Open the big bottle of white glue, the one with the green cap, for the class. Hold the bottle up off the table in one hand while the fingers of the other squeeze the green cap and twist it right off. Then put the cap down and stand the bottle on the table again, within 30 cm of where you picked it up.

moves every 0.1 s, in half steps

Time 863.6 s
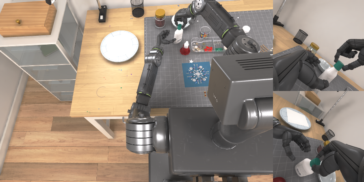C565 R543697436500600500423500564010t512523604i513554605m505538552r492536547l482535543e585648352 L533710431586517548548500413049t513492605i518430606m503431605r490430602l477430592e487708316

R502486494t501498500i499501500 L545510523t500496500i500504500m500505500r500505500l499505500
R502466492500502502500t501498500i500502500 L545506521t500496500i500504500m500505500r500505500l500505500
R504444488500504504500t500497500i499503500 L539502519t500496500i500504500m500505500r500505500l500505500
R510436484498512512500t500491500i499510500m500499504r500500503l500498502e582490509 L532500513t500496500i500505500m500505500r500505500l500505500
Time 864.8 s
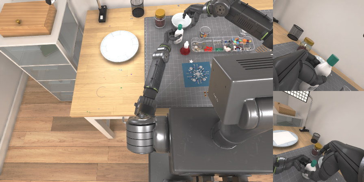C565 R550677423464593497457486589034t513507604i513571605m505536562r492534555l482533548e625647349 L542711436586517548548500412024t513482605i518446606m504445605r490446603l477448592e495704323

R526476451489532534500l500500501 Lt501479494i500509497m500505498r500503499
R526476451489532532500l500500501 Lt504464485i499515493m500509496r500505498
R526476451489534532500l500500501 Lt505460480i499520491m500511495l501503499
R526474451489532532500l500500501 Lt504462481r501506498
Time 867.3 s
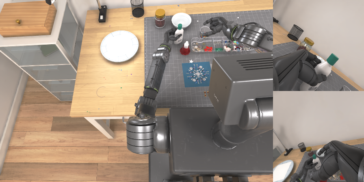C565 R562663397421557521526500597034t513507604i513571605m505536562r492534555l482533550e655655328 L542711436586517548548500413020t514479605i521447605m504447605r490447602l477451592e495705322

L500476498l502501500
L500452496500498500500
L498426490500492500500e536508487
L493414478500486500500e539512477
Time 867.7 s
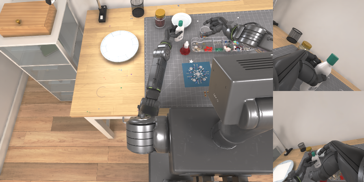C565 R562663397421557521525500597034t513507604i513571605m505536562r492534555l482533550e655655328 L542703435585517550550500414020t514479605i521447605m504447605r490447602l478451592e498705321

L477422451500482500500e523524457
R494500496502500502500 L464440425500480500500e502536436
R476514495506506510500 L455464405500480498500e480542419
R454528495509512522500 L455482397502480498500e467540413
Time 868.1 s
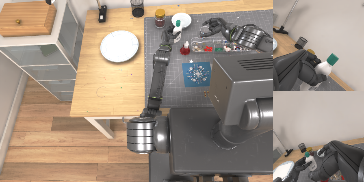C565 R560664397419554523527500596034t513507604i513571605m505536562r492534555l482533550e655657328 L536693423578518559560500420020t514479605i521447605m504447605r490447602l478451592e500711311

R436542494513516530500 L457492401502482498500e461534415
R430548492515518536500 L463498407502484500500e458526423
R428548492515518538500 L466498419500488500500e462520433
R428548490515518538500 L472500429500490498500e466514441
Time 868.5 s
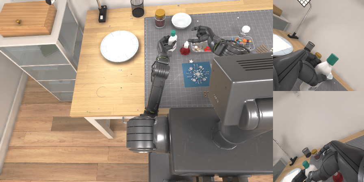C565 R548672397413534535537499593034t513507604i513571605m505536562r492534555l482533550e646673329 L529693407572518567568500427020t514479605i521447605m504447605r490447602l478451592e493716297

R432546492515518536500 L478500441500492498500l500501499e469508453
R436544492515518532500 L483500453502492500500e469504463
R446536492511516528500 L491498470502496500500
R456530493509512522500e431576466
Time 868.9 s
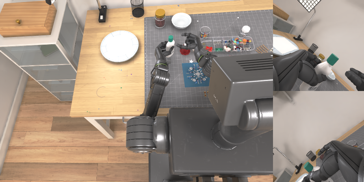C565 R538679396412514546546500589034t513507604i513571605m505536562r492534555l482533550e632691326 L526693400569517570571500430020t514479605i521447605m504447605r490447602l478451591e489717289

R472518495506508514500
hold
hold
hold
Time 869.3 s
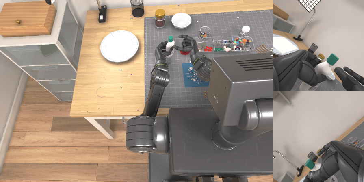C565 R535680396413509548548500588034t513507604i513571605m505536562r492534555l482533550e626697323 L526693400569517570571500430020t514479605i521447605m504447605r490447602l478450591e488717289

Lt504460480r501505498l499500500
hold
hold
L500500498
R502498498 Ll501501500
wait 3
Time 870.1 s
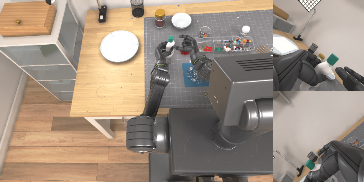C565 R535680396413509548548500588034t513507604i513571605m505536562r492534555l482533550e626697323 L526693400569517570571500430020t514479605i521447605m504447605r491448602l478450591e488717289

R486502508t500504500i500497500
R473504517t500506500i500495500
R463504523
R461500521t500505500i500495500
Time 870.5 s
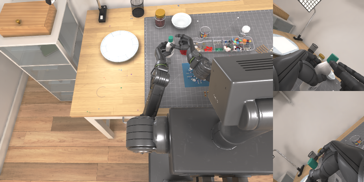C565 R531681399413509548548500588026t513512604i513566605m505536562r492534555l482533550e622698324 L526693400569517570571500430020t514479605i521447605m504447605r491448602l478450591e488717289

R465498517t500504500i500495500 Lm501512494
R472498513i500495500
R480500507t500504500i500495500
R486500506i500495500 Lm500511495
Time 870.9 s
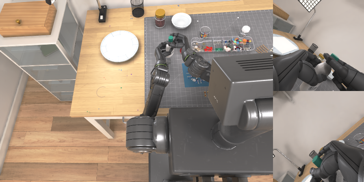C565 R526681402413509548548500588019t513517604i513560605m505536562r492534555l482533550e617698326 L526693400569517570571500430020t514480605i521447605m505447605r491448602l478450591e488717289

R492498502t500504500i500495500
R496498502t500504500i500495500
R496498500i500495500
R496498500t499504500i500494500
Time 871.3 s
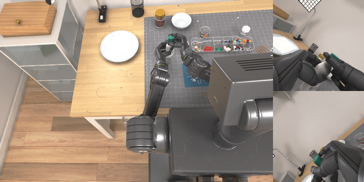C565 R525681402413509548548500588012t513521604i513555606m505536561r492534555l482533550e615698327 L526693400569517570571500430020t515479605i521447605m505447605r491448602l478451591e488717289

R494498500t499504500i500494500e498496506
R494498500t499504500i500494500e498496508
Rt500504500i501494500e498496506 L502498498
R496498500t500504500i501494500
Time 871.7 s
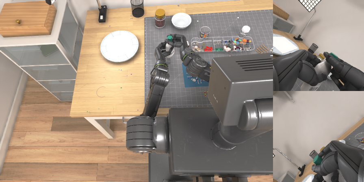C565 R524681403413509548548500588005t512525604i513549606m505536561r492534555l482533550e615697328 L526693400569517570571500430019t515479605i521447605m505447605r491448602l478451591e488718289

Rt500504500i500498499
Rt500501500i500497499 Li496524489r500503499l499500500
Rt502514495i503483493m500501501r500500499l500500499
Rt504527487i506471484m500500498r500500497l500500498
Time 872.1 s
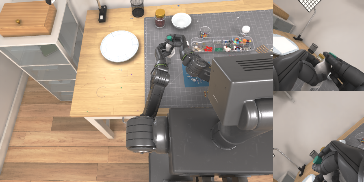C565 R524681403413509548548500588001t512527604i515546605m505536560r492534555l482533549e615697328 L526693400569517570571500430019t515479604i515447605m505447605r491448602l477451591e488718289

Rt505536480i508463475l501500498 Lt503461481i501521492r500503499l500501500
R500498498i506466476m500500498l501501498
Ri506470480m500500498r500500498l501501498
R500498498500498502500i506473481m500500498r500500498 L500498498500502500500i495524489
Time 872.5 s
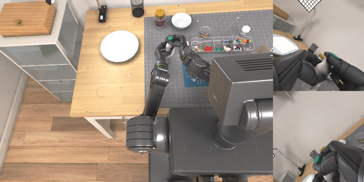C565 R524681403413509548548500588000t512529603i515539603m505538555r492534552l483534547e615697328 L526693400569517570571500430019t515479605i523447606m506447605r490447602l478451592e488718289

R500498498500492502500i506474482m500500498r500500498l500500498 L500498500500508500500i494525488m499511495e466494513
R500498498502484500500 L500498500500518500500e435488522
R498498498502474500500t506533481m500500498r500500498l500500498 L498500502500528500500i497523490
R498498498500468500500 L498500504500538500500i499521491l500501500
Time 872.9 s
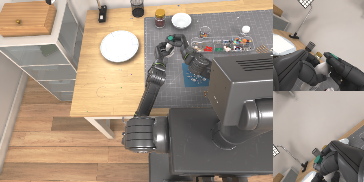C565 R524681403408509539539500592000t512530603i515540603m505538553r492534549l482534545e618695329 L526693400577517562563501422020t513479605i518447605m505447605r490448602l477451591e479716292

R498498496500462502500r500501498l500500498 L498498504500544500500
R498496496500460502500 L500496504498546500500
R498498496500458502500 L502496502498546500500i498522490l501502500
R496496496500458502500r499501500l500501500 L504496502498548500500
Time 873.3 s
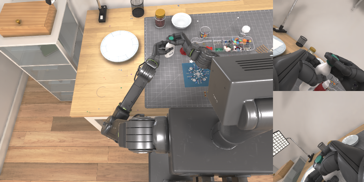C565 R524681402402510517517500599000t512531602i515539603m505538551r492535547l482534543e625688333 L526693401590518539540501408020t512480605i516448605m505448604r490448601l477452592e458706300

R496498496500458504500 L504496504500548498500t505460480i499520491l501501499
R496496496500460504500 L504498504500548498500i502517494
R494494496502460504500 L504498502498546500500i503516495r500502500l499499500
R494494494502462504500 L500498504498542500500e441320604
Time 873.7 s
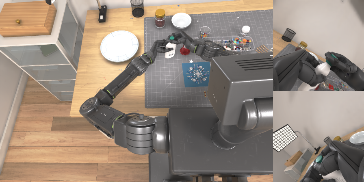C565 R524681401401510494494500600000t513531602i515539603m505539550r491536547l482535542e631677338 L527693401598517513513501401020t513480605i515447605m505447604r490448602l478452591e441685313

R492496494500460504500 L496498506498538500500i502518493
R494496494500460504500t506532481i506475483 L494498506500542502500i501520492r500504499l499502500
R498496496500460502500 L496496506500544504500
R500496496500460502500 L500496506500546504500
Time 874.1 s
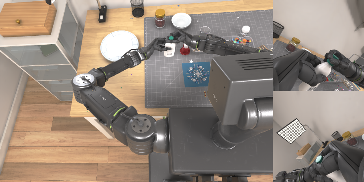C565 R523681400405509471471500596000t513531602i515539603m506539551r491536547l482535543e629666344 L526693401598516489489501401020t513480605i521448605m505447605r490448602l477451592e438660328

R502498496500464500500e471464523 L502498504498544504500t505460480i496522490m499510496r501505498l501501499
R502498496500470500500 L502498502498538504500
R502498496500478500500 L504498500500526504500
L504498498500514502500t505460480r500503499l501502500
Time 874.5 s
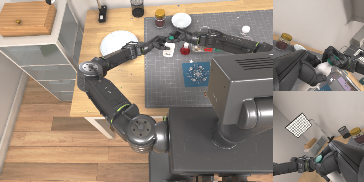C565 R524681400411509455455499589000t513531602i515539603m505539551r491536547l482535543e625661347 L526693402594517470470500405020t514480605i520448605m505448605r491448602l478451591e444652336

hold
hold
hold
R502498498t506529484i505478486 L502498498
R504498498t502515495i502489495m500500501
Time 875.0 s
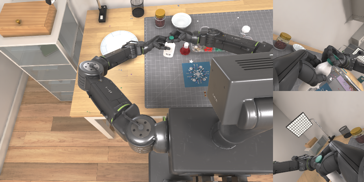C565 R524681399412509454454499589000t513531602i515539603m505539551r491536547l482535543e624660347 L526693401593517469468500405020t514480605i520448605m504448605r491448602l478452592e445651337

R508498500t499500500i500499500 Ll502502499
R512498502t500499500i500501500
R514494504t500499499i500501499
R514490504500502496500t501499499i500501499 Ll500500499
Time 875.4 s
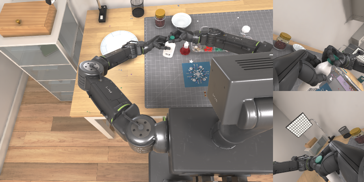C565 R525681400412509454454500589000t513528603i515542604m505539552r491536547l482535543e625660347 L526693401593518469468500405020t515479605i520447606m504448605r491449602l480452591e445651337

R514486500502514484500t500497500i499505500r500500501 L500498498500494500500
R512482498505526468500t500489501i498516501m500498503r500499503l500499501 L500498496500484500500
R510480494507536458500t500480502i498526501m500498506r500500503l500498504e530394503 L500498492500474498500l500499500
R508480494507538452500t500483502i499529500m500498507r500498505l500499503 L498496492500466498500
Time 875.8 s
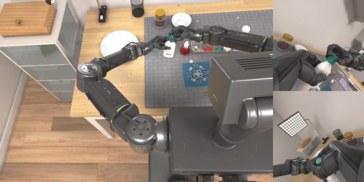C565 R527678401409523466466504594016t513518603i513556604m505537554r491536550l482534544e630650347 L526693402596517476476500403020t515479605i520447606m504447605r491448602l479452590e442653335

R508484494508540450500t500492501i500514501m500500505r500500503 L498496492500462498500
R508484496508540450500i500502500m500500505l500500501e480374499 L500498492500462500500m500511495l498498501
R508484496509538452500i500496501r500500502l500500501e468386497 L502498490500462500500
R508484496507536452500e460400495 L504498490500464500500
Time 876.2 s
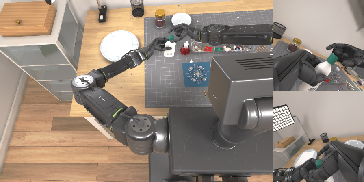C565 R528677401414550490491505599030t513510604i513569605m505537561r491535553l481533547e629629347 L526693401599517498498500400020t515479605i520447606m505447605r491448602l478450591e437663326

R504484494507536452500l501500501e450416496 L506496488500466500500
R500484494505536454500l501500501e444432498 L502498488500466500500
R498486494499536454500r500499501l501500501e430432498 L496500492500462500500t503461480l500501500
R496486494491536454500l500500501e416432495 L492502494500458498500e595650411
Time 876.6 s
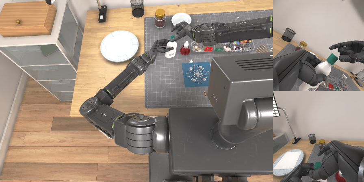C565 R529675402430571509514502599030t513510604i513568605m505537562r491534555l482533548e620615346 L527693400597518518518500402020t515479605i520447606m505447605r491448602l477449592e442688312

R492486496483538453500l500500501e412450499 L492500496502456498500
R490488496479538453500l500500501e414478505 L496500496502456498500
R488490494475538455500e412494507 L500500496500456498500
R486492494475538455500l500500501 L504500494500458498500
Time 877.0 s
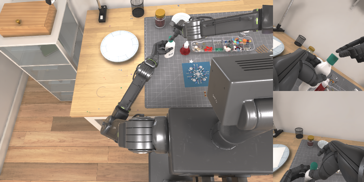C565 R529674402456589513538505592030t513510604i513568605m505537562r491534555l482533549e606609347 L526693400589518542542500409020t514479604i520447606m505447605r491448602l477450592e460708299

R486490494477538455500 L504498494500458498500
R484490494477538455500e392518503 L506496492500458498500e615542462
R484492494477538455500e378516490 L506496494500460498500e597528471
R486498494475538455500e349498463 L508496494502466498500i497523489l501502500e575516480
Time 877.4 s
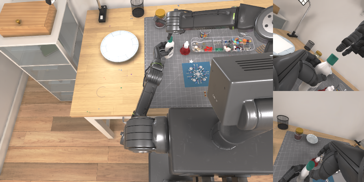C565 R528673401484599507560504580030t513510604i513568605m505537562r491534555l482533550e588610346 L525694400576518562563500422020t514479604i520447606m505447605r491448602l477450592e479716291

R486496496483530465500e361488452 L508496496502476500500e550510490
R488490498493518482500e409492463
R492490498 Li501521491l499501500
hold
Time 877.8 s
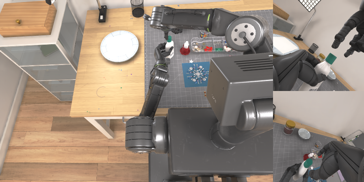C565 R527672400500600500570500571030t513510604i513568605m505537562r491534555l482533550e570608340 L525693400569518570571500430019t514479604i518446606m504447605r491448602l478452592e486717290

Li499523490
Li493525488l501501499
hold
Li497523489l502501499
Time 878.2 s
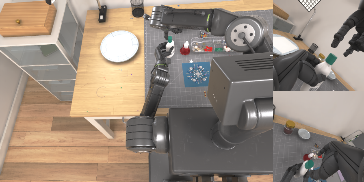C565 R527672401500600500570500571030t513510604i513568605m505537562r491534555l482533550e570608340 L526693400569518570571500430019t513479604i517447605m504447605r491448602l477452591e486717290

L504496498i500522491l499500500
L504496498i501521492l499500500
Li504519493
hold
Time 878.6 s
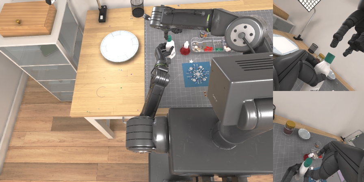C565 R527672401500600500570500571030t513510604i513568605m505537562r491534555l482533550e570608340 L526693400569518570571500429019t514478604i515445606m504447605r491449602l477452591e486717290

Lt503462482i502522491
Li499524489
R502502498t500503500i500497500 L500498498502500500500
R498512502t500509500i500491500 L498498500508500506500e484496506
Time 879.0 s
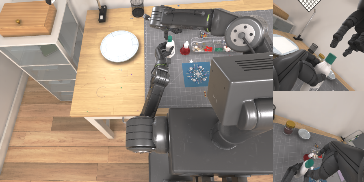C565 R527672401500600500570500571029t513511604i513568605m505537562r491534555l482533550e570608340 L526693400569517570571500429019t514479604i519446606m505447605r491448602l477452591e486717290

R494522506t500512500i500488500 L496498502514500514500e470494509
R494530506t500511500i500487500 L494498504517500519500e462492513
R496532502t500509500i500494500e498528512 L494498504515500518500e464492511
R500526498t500504500i500495500e502524512 L498498502512500512500
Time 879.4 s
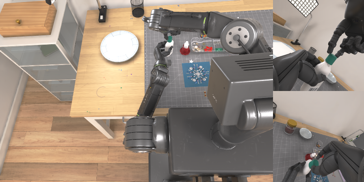C565 R526677402500600500570500571010t513523605i513555606m505537562r491534555l482533550e568612341 L525693401568518572570513430019t513479604i519446606m505447605r491448602l477452591e480716291

R502520496t500499500
Rt501509497i502487496m500500499r500500499l501500499 L502498498
Rt501512496i502486495m500500497r500500497l501500498
Rt501509497i502490496 Lt505461481l501501500
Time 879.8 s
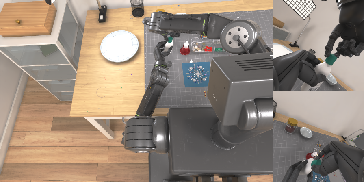C565 R526680402500600500570500571006t513525604i513551605m505537561r491534554l482533549e569614342 L525693401567518572570517431020t512479604i519447605m505447605r491448602l477452591e479716291

Rt500508498i501491498m500500497l501500498
Rt500509498m500500497r500500498l500500498
Rt500511497i502489497r500500498
Rm500500497r500500498l500500498
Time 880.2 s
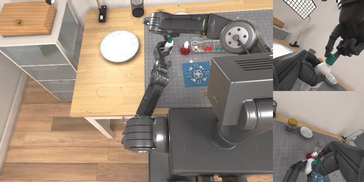C565 R526680402500600500570500571006t513525604i513551605m506537557r491534551l482533546e569614342 L525693401567518572570517431019t512479604i519447605m505447605r491448602l477452591e479716291

R504500498500496500500t500506499i501493498r500500498 L502498498500502500500t506461480i498522490l501501500
R502500496500478500500t499504499i500495498m500500498r500501498l500501498e528498511 L500498500500510500500
R502500496500454500500t500503500i500497499l500501499e555498522 L500496500500518500500
R504498496500428500500m500500501e591504535 L500496502500530500500i502519492
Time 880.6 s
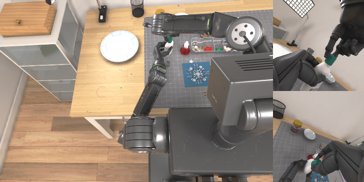C565 R525680402500600500557500582008t514524605i513552605m506537555r492534549l482534544e572613343 L525693401572517567565517426019t512479604i514447605m504447605r491448602l478452591e476715292

R504498498500408500500r500501501l500500501e617522542 L500498504500538502500
R504496498500396502500t498503499m500500502e625534540 L498498506500544502500
R502496498500390502500t497501499i500497499m500500502r500500502l501499502 L496498506498544500500t507461480i500521491l499501500
R504496498500390502500m500500502 L494496504498546500500
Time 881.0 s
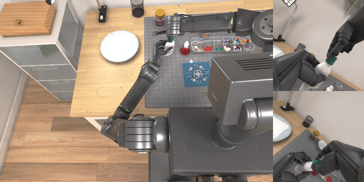C565 R525680402501600500499500600005t514526604i513551605m506537557r492535551l482534546e592617350 L526693402587518547544517412019t513479604i514447605m504447605r491449602l478452591e458706300

R504496498500390502500t497499500i500499500m500500502r500499502l501499502 L494496504498546500500
R504496498500390502500t499502500i501495499e580532506 L494498504500546500500i503519492r500502500l500499500
R504496498502390502500t500506498i501491497m499500500r500501500l500501500 L496498506500544500500
R504496498502390504500m500500498r500500498l500500498 L494498506498544500500
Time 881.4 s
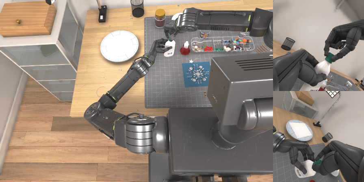C565 R525680401501600500438501578001t513528603i514547604m505537558r492535552l482534547e606622351 L526693402596517521518517403019t516478604i514445605m504447605r491450602l477452591e444691310

R504496500500390504500t501504499i501495499 L494498506498544500500t503462481i503522491
R504496500500390504500t500500501i500500501r500500498l500500499 L492498506500544502500
R504496500500390502500t500501500i500502500m500500499l500501499 L494498506500544502500t500464482i500525490m500512495l500501500
R504498500500390502500t497501500i499503500e448556508 L496496504500546502500t498464482i493528487r500502499
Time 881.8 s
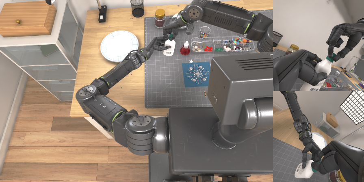C565 R526679402502600500403502524000t518530603i514545604m506537556r492535550l482534545e608634353 L525693403598517496493517402019t519477604i523444606m505447605r491449602l477452591e439673322

R504498500500392504500t495496501i499508501m500500502r500500502l500499502 L498496502500544502500
R502498498500404504500t494494502l500499502 L500496502500540502500
R502498496500428504500t493493502l501498503e414508499 L500496500500530502500
Rt492492502m500500502r500500502l501499502 Lt496466483i499528488r499503499l500499500
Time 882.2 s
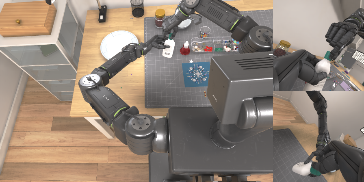C565 R525679402500600500404500471002t516530604i513552605m506537558r492534552l482532547e595639354 L525693403595518474471516405018t520476604i518443606m504448605r491451601l478453591e443666331

Rt491492501l501499502
Rt492491501m500500502r500500502 Lt495466483
Rt493493500r500500502l500500501 Lt494466483i503527489r500502500l500501500
R502498496m499500502 L502498498500500500500
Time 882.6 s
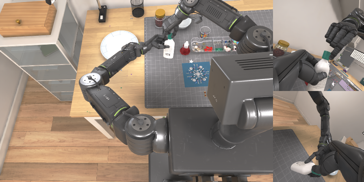C565 R526679402500600500405500468009t510523605i513553605m506537560r492534554l482532549e593639354 L525693403595518473470516406018t519476604i513443606m503447605r490453601l478452591e444665332

Rl500501501
R502498496t498499500m500500502r500500501 Lt493466483m501512494r500503499l499500500
Rt499500500
Rt500501500m500500501
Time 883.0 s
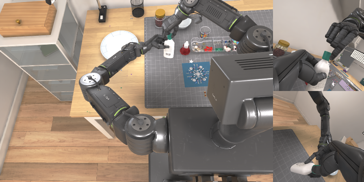C565 R525679402500600500405500468010t510522605i513553605m505536562r492534555l482533550e593639354 L525693403595518473470515406018t516476604i513444606m504447605r489452601l477453591e444665332

Rt500497500i499503500
R502496496t500491500i499509500 Lt495465482r501505498l500499500
R502494496t500484499i499514500
R502486496t501487499i500512500e492488500 Li503523490m500511495
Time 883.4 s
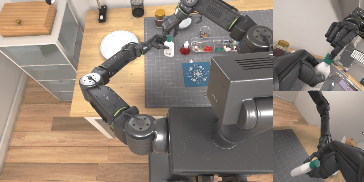C565 R525678402500600500405500468026t510512604i512563605m505536563r492534555l482533550e593639354 L525693403595518473470516406019t510479604i514447605m504448605r489450602l477452591e444665332

R502476496t502495499e492480498
R502474496500520500500t502501500e518476501 L502498496502492502500i502520492r501508497l500501500
R504478498500548500500 L502498494506482502500t504462482
R504480498500586500500 L502496492510468504500
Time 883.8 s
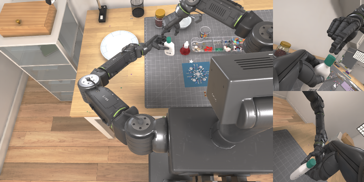C565 R525675402501600500401501485030t512510604i513568605m505536563r492534555l482533550e597635354 L525693403596519480476517404019t508479604i516447605m504448605r489449603l477451592e442666330

R506482498500614500500 L504496490514458506500
R504486496500632502500 L504496488516452506500
R502490496500638502500 L504496488516448506500t506462482r502510496l499500500
R500494498502640502500 L502498488516448506500
